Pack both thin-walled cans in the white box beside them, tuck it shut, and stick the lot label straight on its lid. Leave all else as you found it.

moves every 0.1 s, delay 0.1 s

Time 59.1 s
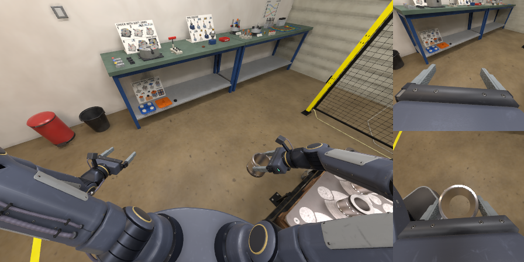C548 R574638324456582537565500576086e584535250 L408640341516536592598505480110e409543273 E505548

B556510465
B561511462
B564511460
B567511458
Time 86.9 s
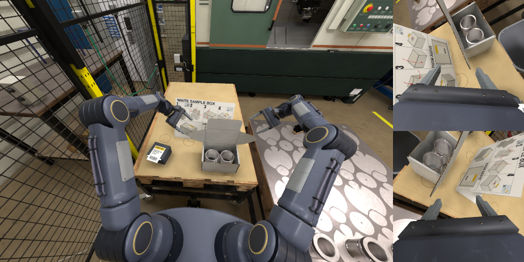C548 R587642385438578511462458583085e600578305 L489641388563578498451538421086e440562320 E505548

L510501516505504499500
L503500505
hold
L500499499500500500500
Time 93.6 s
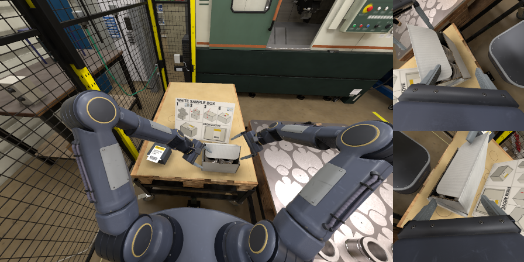C548 R558657354438578511462458582110e599559289 L514657337563578500447543426085e439549307 E505548

R501499497
R502499494 L499501501
R504500489 L499502501
R505500485 L499503500
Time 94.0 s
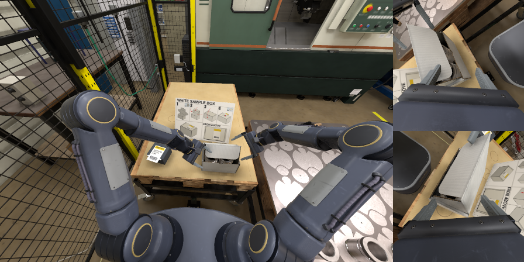C548 R559657352438578511462458582110e599558288 L514657337563578500447543427085e439550308 E505548

R506500483 L499504500499499501500
R506500483 L499506500
R504502485 L499509500
R502505486 L499513498
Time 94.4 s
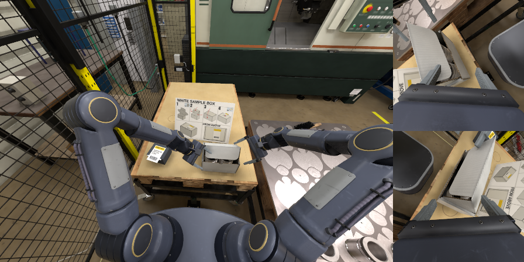C548 R561657345438578512462458582110e601556283 L514659336563578499447542426085e438551309 E505548

R500507488 L499516497
R500509489e507504498 L499518497
R499511489 L498518496
R499512489499500501500 L498516494
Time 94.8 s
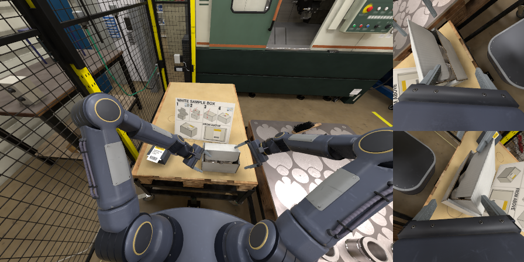C548 R562661341438578512462458582110e603557282 L514666334563578499447542426085e437556314 E505548

R498512491 L494507490
R498512492500500500500 L488497487
R499514492 L481487488
R499516493 L476482489
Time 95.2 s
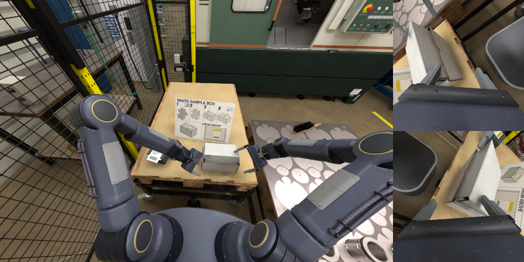C548 R561667338438577512463457582110e605560283 L509666329563578500447542426085e432555312 E505548

R499516494 L471480493
R499516495 L469480496
R499513496 L469482499
R499511497 L472484501
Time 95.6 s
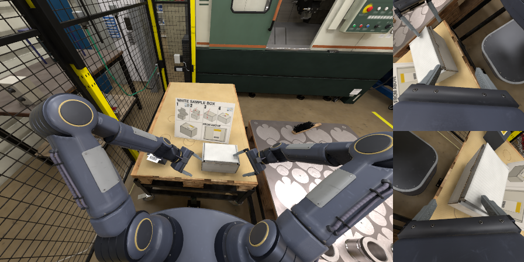C548 R561673336438577512463457582110e608564285 L497658328563578500448542426085e426547299 E505548

R500507498 L479489501
R500505498 L486493501
R500502499 L493497500
hold
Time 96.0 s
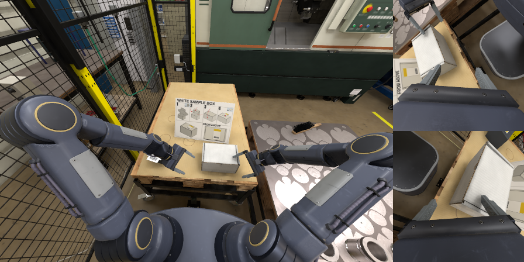C548 R561675336438577512462457582110e608565286 L491654328563578500448542426085e424545294 E505548

hold
hold
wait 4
R500488500 L498501501501500502500
R502475503499500499493 L494502503502499505493
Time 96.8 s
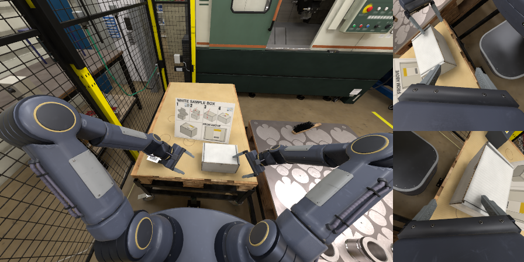C548 R561674335438577511463457582110e608564285 L490655328562579500447541426085e425544294 E505548

R507469516 L489504506503498510500
R512473530 L484506508504497514500
R516476538 L482507511506496516500
R517477539 L480507512506496517500
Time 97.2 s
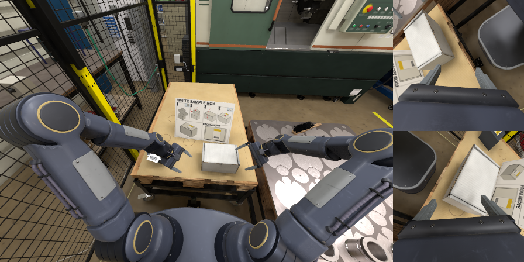C548 R566662346438578511462459583103e604560286 L484657332547588507443536426078e431541291 E505548

R517478539501500500493 L480507511506496517493
R515480537 L479507512507496517500
R511485528500500500493 L476508514508495515493
R507490518 L472509516510494513500
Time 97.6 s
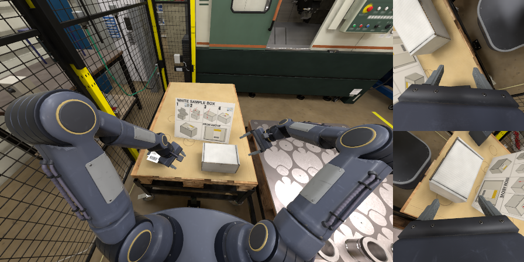C548 R572655361438578511462458582089e602563291 L476660338525595518440530425064e443538290 E505548

R504495508500500500493 L467512518512492510493
L464513519513492507500
R499499499501500500493 L462514520514492504493
R499499499 L463514518515492502500
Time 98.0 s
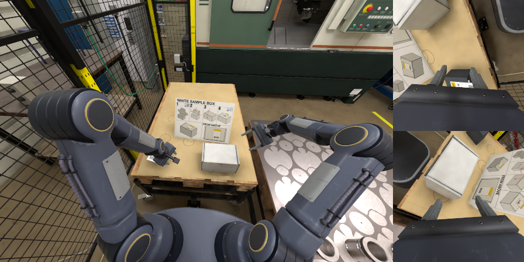C548 R573653363438578511462458582075e602564292 L461666346512592537445537425050e445540294 E505548

R500499499500500500493 L465513515515493498493
L468511511514495494500
R499499499500500500493 L470509508514497491493e441523507
L474507505513499488500e442526501
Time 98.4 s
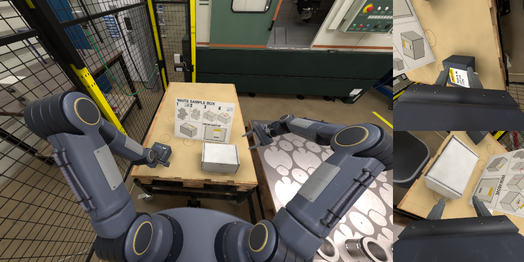C548 R573653363438578511462458582061e602564292 L448671351514582556454555430036e426548300 E505548

R499499499500500500493 L476506503513500486500e441528495
L476505502512500486500e444530491
R500500500500500500493 L477505501511501487500
L479504501509503487500
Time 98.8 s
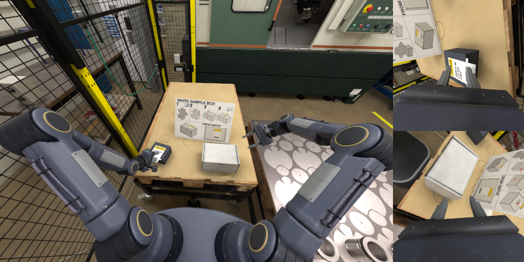C548 R573653363438578511462458582047e602564292 L438673353529567569467574442036e404559297 E505548

R500500499500500500493 L481504499507506487500e466524486
L483503498506508487500e474521488
R500499499500500500493 L486503496504511488500
L488502495502513489500
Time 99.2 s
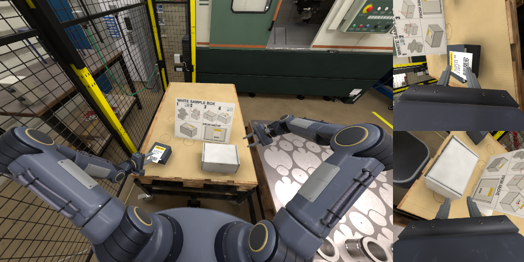C548 R573653363438578510462458583033e602564292 L431674353547554570476584451036e392568292 E505548

R500499500501500500493 L488502494501514489500
L490502494500515488500
R500500499500500500493 L491501494500515488500
L490501493500515489500
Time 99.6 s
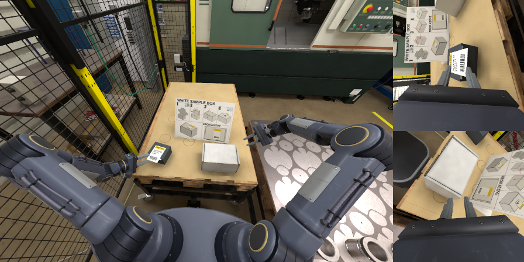C548 R573653363438578511462458582019e602564292 L427675350569544558481588456036e389575293 E505548

R501499499500500500493 L490501493500515489500
L490501494500514490500
R500499499500500500496 L493500495500511493500
L496500497500507495500
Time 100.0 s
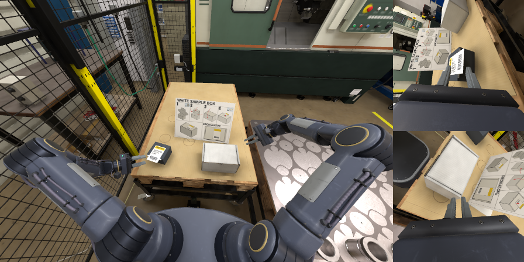C548 R573653363438578511462458582006e602564292 L422676348584533543485590459036e386583297 E505548

R500500499500500500497 L499499498
hold
L500499499
hold
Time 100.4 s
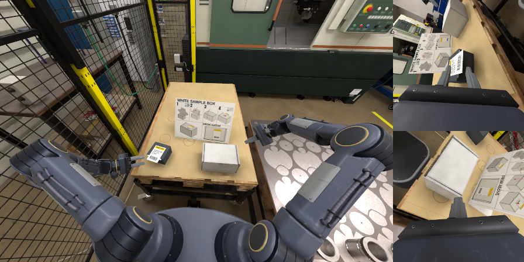C548 R573653363438578511462458582000e602564292 L422676348586532541486590460036e386585298 E505548

hold
hold
R501499499
R502500499
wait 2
R500499500
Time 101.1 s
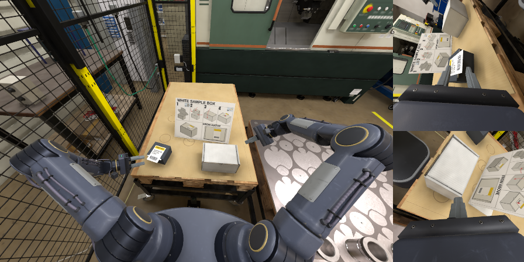C548 R574653363438578511462458582000e602564292 L422676348586532541486590460036e386585298 E505548

hold
L503501500
L508503501
L513506503
L517507505e500506504
L518507506
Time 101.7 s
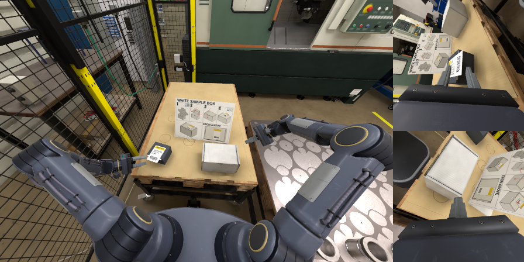C548 R574653363438578511462458582000e602564292 L426678349586532541486590460036e386586299 E505548

L516506506
L513504505
L509502503
L505501502
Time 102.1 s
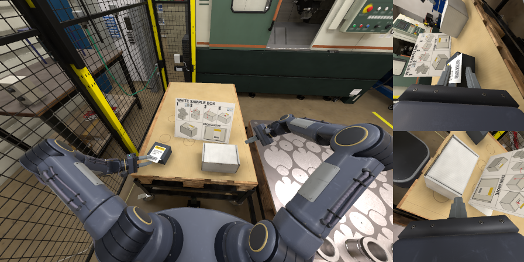C548 R574653363438578511462458582000e602564292 L432681351586532541486590460036e387588301 E505548

hold
hold
L500499499500500500493
hold
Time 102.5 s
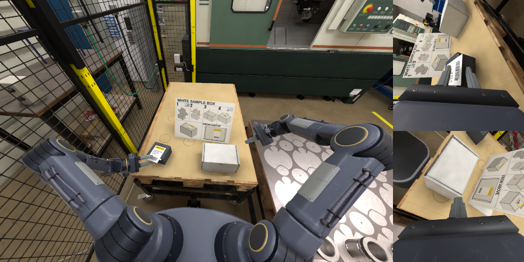C548 R574653363438578511462458582000e602564292 L433681352586532541486590460036e387589301 E505548

hold
L500499499501500500493
hold
L500499499500500500493
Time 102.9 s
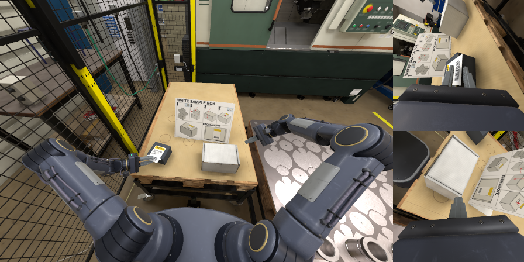C548 R574653363438578511462458582000e602564292 L433681352586531541486591460022e387589301 E505548

hold
L500499500500500500494
hold
L500500500500500500497
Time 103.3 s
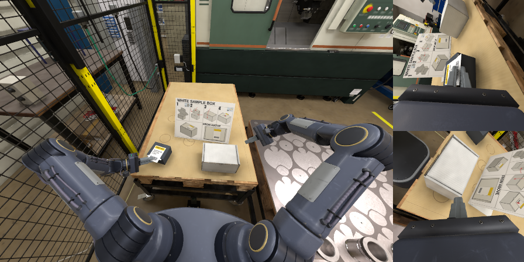C548 R574653363438578511462458582000e602564292 L433681352586531541486591460008e387589301 E505548

hold
hold
L500504500499499501500
R500499499 L500503500499499501497
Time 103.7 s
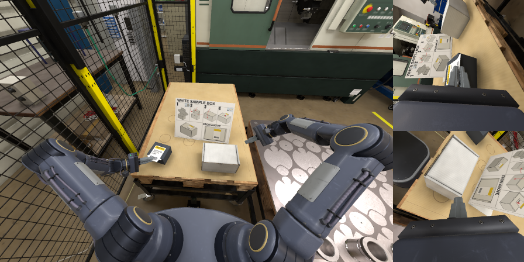C548 R573654363438578511462458582000e602564293 L433680352586530541487591461004e387589301 E505548

hold
hold
hold
L499503497
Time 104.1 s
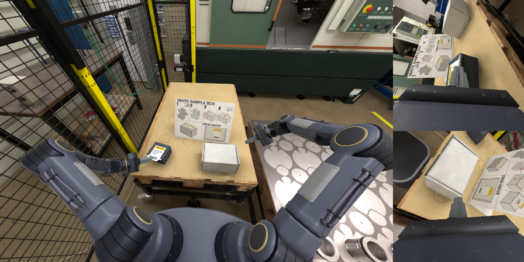C548 R573654363438578511462458582000e602564293 L433679352586529542488592463001e387589301 E505548

L497498496
L492488493
L487476490
L489470491
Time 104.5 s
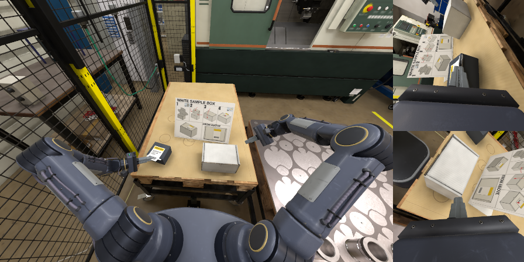C548 R574653363438578511462458582000e602564292 L430674350586531542487591461000e388583298 E505548

L500471495
L521476499500499500500e508478493
L540481502501499500500e509483497
L550485504502499500500
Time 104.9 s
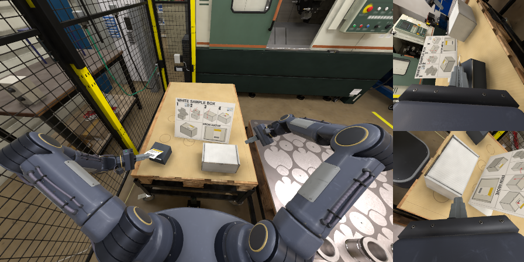C548 R574653363438578511462458582000e602564292 L437664349585531543487591461000e391573295 E505548

L552486505502499499500
L553486505502498499500
L553486504
L553485504501498500500
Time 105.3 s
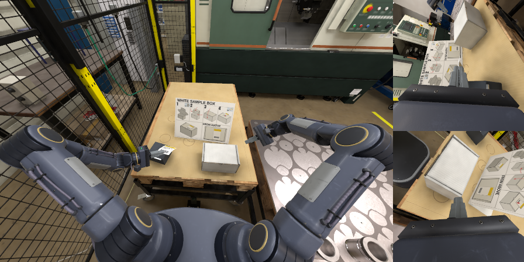C548 R574653363438578511462458582000e602564292 L459658352584529545488592463000e396569298 E505548

L553485505e509497509
L552486504502499500500e509501511
L552486504502498499500
L553487504502498499500
